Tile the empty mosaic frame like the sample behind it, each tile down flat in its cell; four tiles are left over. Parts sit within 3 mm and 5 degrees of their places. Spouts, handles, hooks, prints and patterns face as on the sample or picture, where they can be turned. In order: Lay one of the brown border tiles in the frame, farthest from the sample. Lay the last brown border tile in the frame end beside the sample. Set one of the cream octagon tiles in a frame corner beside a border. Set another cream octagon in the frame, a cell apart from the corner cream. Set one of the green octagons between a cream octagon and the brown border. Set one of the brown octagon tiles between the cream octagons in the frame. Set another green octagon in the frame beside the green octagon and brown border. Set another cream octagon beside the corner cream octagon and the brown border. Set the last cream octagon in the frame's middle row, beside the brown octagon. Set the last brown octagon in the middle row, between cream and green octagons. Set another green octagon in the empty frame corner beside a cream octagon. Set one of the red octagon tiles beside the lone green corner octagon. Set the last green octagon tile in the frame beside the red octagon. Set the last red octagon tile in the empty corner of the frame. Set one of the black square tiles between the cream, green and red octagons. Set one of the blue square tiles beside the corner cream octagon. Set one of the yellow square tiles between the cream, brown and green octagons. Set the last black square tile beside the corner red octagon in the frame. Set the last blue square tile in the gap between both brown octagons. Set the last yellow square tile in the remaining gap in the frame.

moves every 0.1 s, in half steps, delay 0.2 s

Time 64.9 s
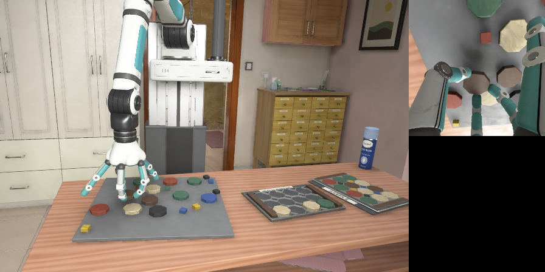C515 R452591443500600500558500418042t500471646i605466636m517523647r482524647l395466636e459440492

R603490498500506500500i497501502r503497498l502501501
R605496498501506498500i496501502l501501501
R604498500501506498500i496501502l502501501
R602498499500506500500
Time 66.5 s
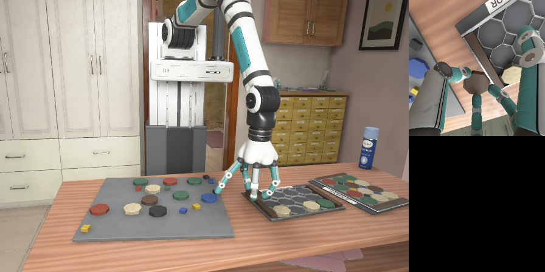C515 R545587441500600500541500409042t500471646i596469641m517523647r482524646l403469642e513446499

R589510499498506499500
R574512501499506497500
R554510501501504498500
R534508500500504500500
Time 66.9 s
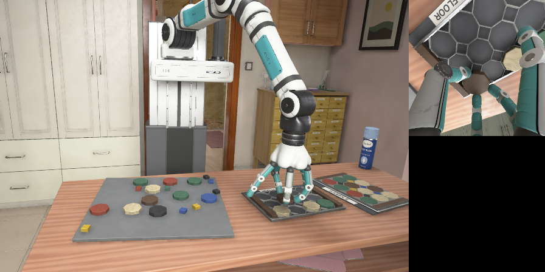C515 R565590441500600500536500407042t500471646i596469641m517523647r482524646l403469642e522456501

R515504501498502499500
R504500502
hold
hold
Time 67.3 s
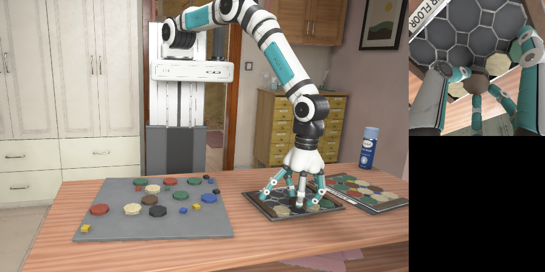C515 R570591441499600500535500406042t500471646i596469641m517523647r482524646l403469642e525460502

hold
hold
R495496502
hold
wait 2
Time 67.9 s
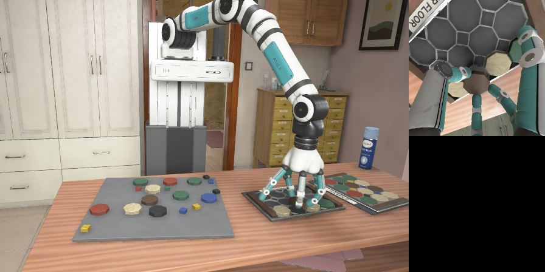C515 R569591441500600500535500406042t500471646i596469641m517523647r482524646l403469642e524459502

R499508502
R499516502
R497516501
R498512499
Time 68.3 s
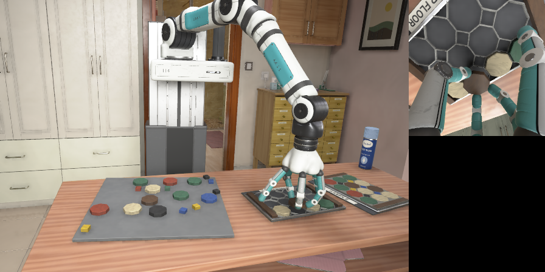C515 R569593441500600500535500406042t500471646i596469641m517523647r482524646l403469642e524460501

R497508501
R498504504t500504499m498497499r502498499l501500500
R499500502t500501500m499499500r501499500l501500500
Rt500499500m500501500r500501500l499500500
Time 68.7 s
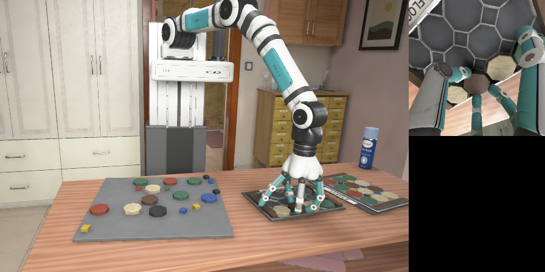C515 R570596441500600500535500406042t500471646i596469641m517523647r482524646l404469642e525463501

Rm501501500r500501500l499500500
Rt500499499r499501500
Rm501502500r499501500
R496496503m502502501r499502500
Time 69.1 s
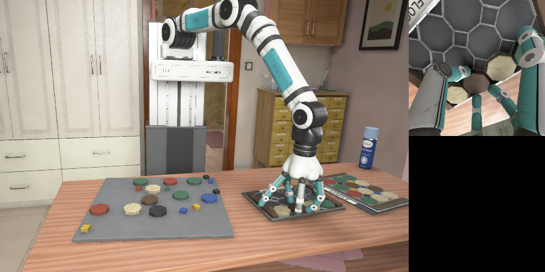C515 R570596441500600500535500406043t500469646i596469641m517523646r482524646l403469642e525464501

R496488503
R495476502t500498500i501500499m502503500r498502500l499500499
R482462504t500497500i509497494m503504500r498503500l492497494
R465452506t500497501i511497493l489496492
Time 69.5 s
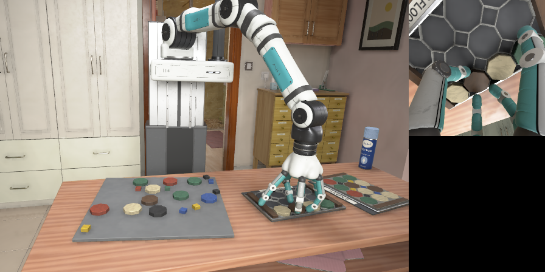C515 R569594441500600500535500406047t500468646i596469641m519525647r481526646l403469642e524461501

R438456510i510497493l488496491
R413466515500502500500i508497494l491497493
R400480518i507498495l494498495
R396492518i505498496
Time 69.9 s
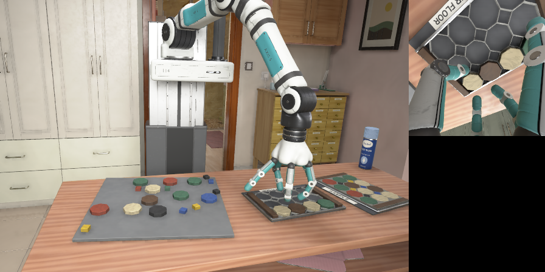C515 R559586442500600500535500406054t500465647i606466634m521528647r479528646l392465633e521451501

R396498518502502501500
R399498517
R399498517
R398498519
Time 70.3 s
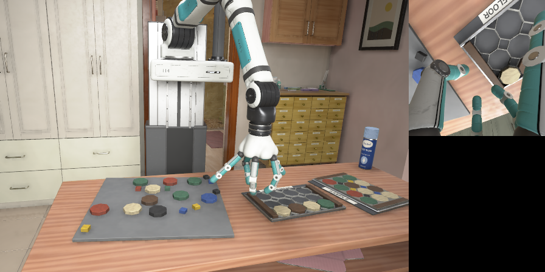C515 R537584446500600500533500406054t500465647i612463630m521529647r479529646l388463630e510440500

R398498519500502500500
R396500518
R397500516
R400502518
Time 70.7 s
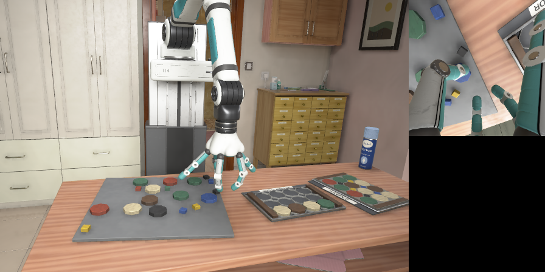C515 R515584449501600500533500405054t500465647i612463630m521529647r479529646l388463630e499434498

R410504516
R423508514499502502500
R443508511
R462506507
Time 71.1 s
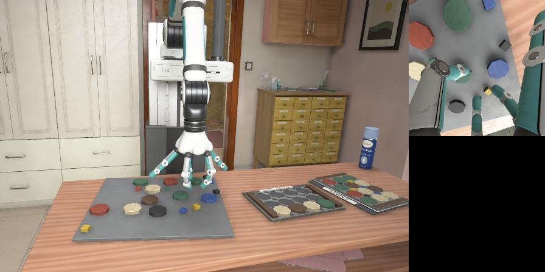C515 R492586453500600500532500405054t500465647i612463630m521529647r479529646l388463630e485431496

R480502503
hold
hold
hold
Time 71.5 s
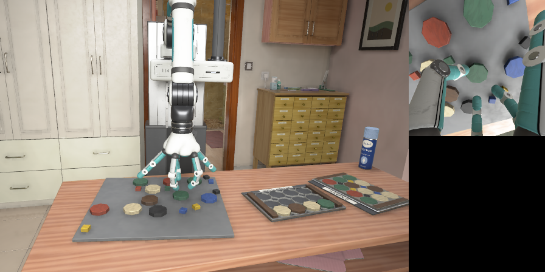C515 R487587453500600500532500405054t500465647i612463630m521529647r479529646l388463630e482431496

hold
R498518504
R498536504
R499536502
R499528502
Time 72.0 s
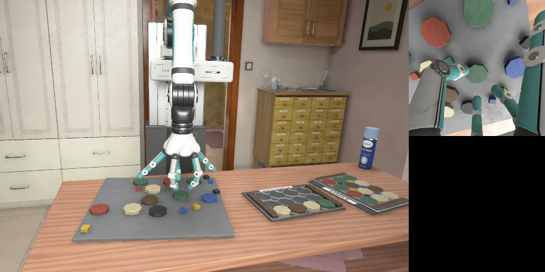C515 R487588454500600500532500405054t500465647i612463630m521529647r479529646l388463630e482433495

R499518502
R497508501
R497502501
hold
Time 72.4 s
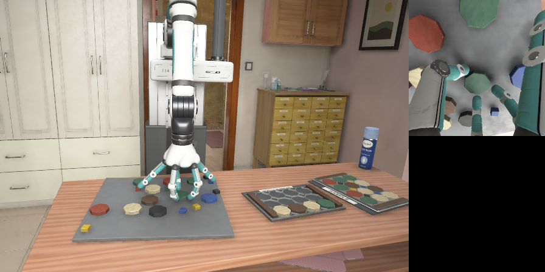C515 R487595453500600500532500405054t500465647i612463630m521529647r479529646l388463630e482438492

hold
Rt500504500m497497500r502498501
Rt500506500m497496500r502497501
Rt500506500m497496500r503496500
Rt500505500m497495500r503495500
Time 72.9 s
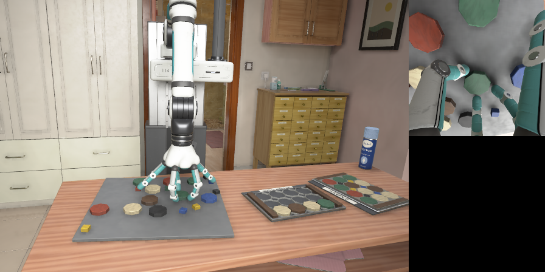C515 R487596453500600500532500405053t500466647i612463630m521528647r480528646l388463630e482439492

Rt500501500m498498500r502497500
Rt500504498i499500500m498497498r502497498
Rt500506497i496501503m497496498r503497498l504501503
Rt500507497i494502505m497495498r503496498l506502505
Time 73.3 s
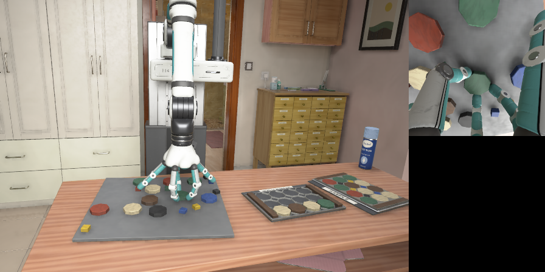C515 R487596453500600500532500405044t500471647i612463630m518525647r482524647l388463630e482439492

R499492502i494502505l506502505
R499482502i494502505l506502505
R510472503i494502505l506502505
R529462504i494502504m496495498l506502504
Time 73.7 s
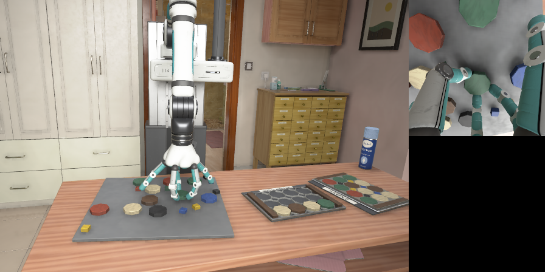C515 R487595453500600500532500405042t500472647i606465635m518524647r482524647l394465635e482438492

R558464506i495502504
R585474506
R602484508t500506498i497501502l504501502
R606492508501498498500i499500500
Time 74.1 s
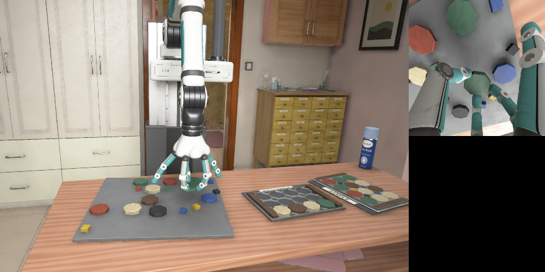C515 R499588454500600500532500405042t500472647i600467640m517524647r482524647l400468639e490432497

R605496510
R606498508i499500500m497495498l502501501
R605498510i498501501
R604498509
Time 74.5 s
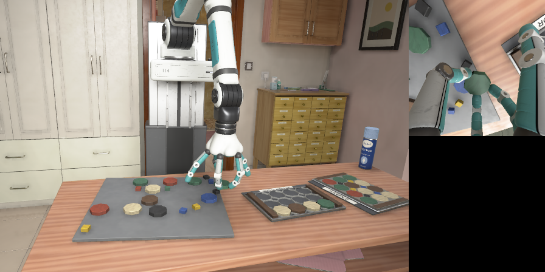C515 R520587456500600500532500405042t500472647i598468640m517524647r482524647l404468641e500433499

R605498507500498500500
R605498510
R605498510
R605498507
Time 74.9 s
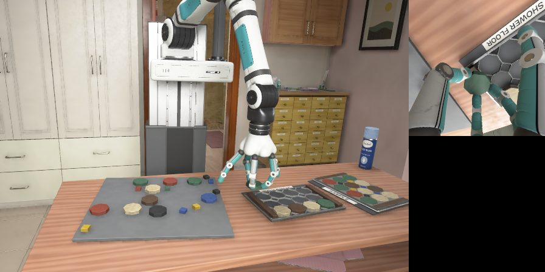C515 R544587458499600500533501406042t500472647i596469641m517524647r482524647l405469642e514437503

R605500507499498497500
R604504509
R597508508
R586510509
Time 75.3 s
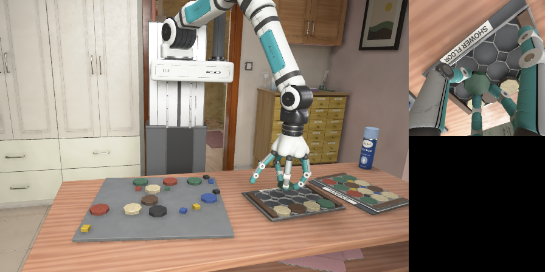C515 R568587459499600500534500406042t500472647i596469641m517524647r482524647l405469642e525444508

R566512508
R546510504501498498500
R526506502
R508502502
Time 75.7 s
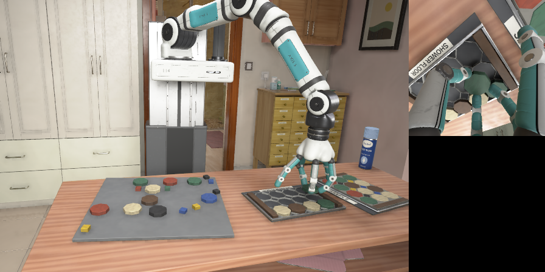C515 R586590461500600500534500406042t500472647i596469641m517524647r482524647l405469642e534454511

R499500502498500499500
hold
R496496503
hold
